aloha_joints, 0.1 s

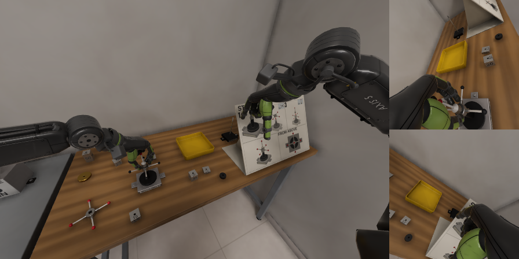R joints 114 72 -71 121 -90 97 -132, 394 -296 1124, 0 0 -100, 100 0 0, 72, tips 15 -12 123, 15 105 124, 6 44 74, -10 41 67, -22 39 59. L joints 114 39 -112 107 96 -43 16, 482 65 966, 0 0 -100, -62 79 0, 22, tips 15 -28 125, 24 -65 125, 6 -65 125, -10 -40 66, -21 -39 59. Torso joints 355. Base. Camera 107 -25 1342, 80 -22 -56, -27 -96 0
[1.989, 0.684, -1.949, 1.867, 1.683, -0.751, 0.277, 0.23, 0.015, -0.028, 0.125, 0.024, -0.065, 0.125, 0.006, -0.065, 0.125, -0.010, -0.040, 0.066, -0.021, -0.039, 0.059, 1.987, 1.252, -1.247, 2.109, -1.577, 1.698, -2.296, 0.75, 0.015, -0.012, 0.123, 0.015, 0.105, 0.124, 0.006, 0.044, 0.074, -0.010, 0.041, 0.067, -0.022, 0.039, 0.059, 0.355, 0.000, 0.000, 0.000]

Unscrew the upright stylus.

[1.763, 0.702, -1.676, 1.728, 1.883, -0.939, -0.274, 0.23, 0.015, -0.029, 0.124, 0.024, -0.064, 0.125, 0.005, -0.065, 0.125, -0.010, -0.040, 0.065, -0.021, -0.039, 0.059, 1.988, 1.251, -1.247, 2.108, -1.577, 1.699, -2.296, 0.75, 0.015, -0.012, 0.123, 0.015, 0.106, 0.124, 0.006, 0.044, 0.074, -0.010, 0.041, 0.067, -0.021, 0.039, 0.059, 0.354, 0.000, 0.000, 0.000]
